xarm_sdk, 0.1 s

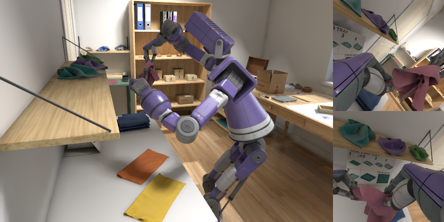R 473 -43 1266, 2 14 -99, 98 -17 0, 0, tips 11 35 125, 22 49 125, 1 51 126, -13 48 122. L 494 38 1169, -32 -93 -20, -95 32 3, 0, tips 15 -43 124, 22 -51 126, 5 -50 125, -13 -47 121. Base. Camera 235 1293 1460, 10 -94 -33, -99 -11 2
right.set_servo_cartesian([473.1, -43.4, 1266.3, -179.8, -8.1, 80.0])
right.set_gripper_position(1)
right.move_thumb(11.3, 35.1, 124.8)
right.move_index(22.0, 49.1, 125.3)
right.move_middle(1.2, 51.2, 126.1)
right.move_ring(-13.1, 48.0, 122.4)
left.set_servo_cartesian([494.1, 38.3, 1168.9, 170.6, -78.5, -99.5])
left.set_gripper_position(0)
left.move_thumb(14.6, -43.4, 123.9)
left.move_index(21.7, -51.3, 125.9)
left.move_middle(4.7, -49.7, 124.9)
left.move_ring(-12.6, -46.6, 121.4)
base.move(0.0, 0.0, 0.0)

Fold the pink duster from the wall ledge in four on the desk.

right.set_servo_cartesian([466.7, -38.9, 1256.4, -179.8, -10.2, 80.0])
right.set_gripper_position(2)
right.move_thumb(19.9, 73.6, 105.4)
right.move_index(17.9, 27.2, 113.6)
right.move_middle(4.6, 39.4, 119.8)
right.move_ring(-12.8, 47.7, 121.8)
left.set_servo_cartesian([488.2, 54.2, 1169.6, 174.6, -69.9, -102.8])
left.move_thumb(19.6, -76.1, 106.3)
left.move_index(19.0, -29.6, 115.2)
left.move_middle(5.0, -39.5, 119.5)
left.move_ring(-12.6, -46.5, 121.4)
base.move(-0.1, 0.0, 0.0)
